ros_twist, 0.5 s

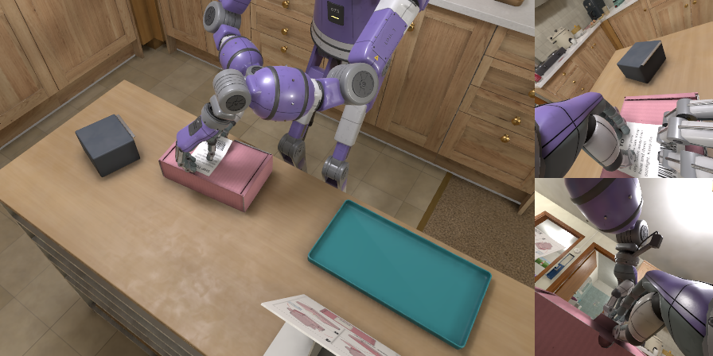R 530 -39 96, 88 11 -47, 46 6 88, 15, tips 15 30 125, 21 61 126, 4 60 125, -12 61 122. L 608 -32 84, -7 6 -100, -73 67 9, 25, tips 15 -27 124, 21 -66 125, 4 -67 126, -12 -68 122. Base. Camera 1065 487 864, -50 -36 -79, -58 82 0

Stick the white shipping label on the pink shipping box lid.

right_twist: {linear: {x: 0.002, y: 0.000, z: 0.001}, angular: {x: 0.00, y: 0.00, z: 0.00}}
right_gripper: {position: 0.013}
right_thumb: {thumb_x: 0.002, thumb_y: 0.004, thumb_z: -0.002}
right_index: {index_x: 0.000, index_y: 0.000, index_z: 0.000}
right_middle: {middle_x: 0.000, middle_y: 0.000, middle_z: 0.000}
right_ring: {ring_x: 0.000, ring_y: 0.000, ring_z: 0.000}
left_twist: {linear: {x: 0.000, y: 0.000, z: 0.000}, angular: {x: 0.00, y: 0.00, z: 0.00}}
left_gripper: {position: 0.029}
left_thumb: {thumb_x: 0.000, thumb_y: 0.000, thumb_z: 0.000}
left_index: {index_x: -0.002, index_y: -0.002, index_z: 0.000}
left_middle: {middle_x: 0.000, middle_y: 0.000, middle_z: 0.000}
left_ring: {ring_x: 0.000, ring_y: 0.000, ring_z: 0.000}
cmd_vel: {linear: {x: 0.000, y: 0.000}, angular: {z: 0.000}}
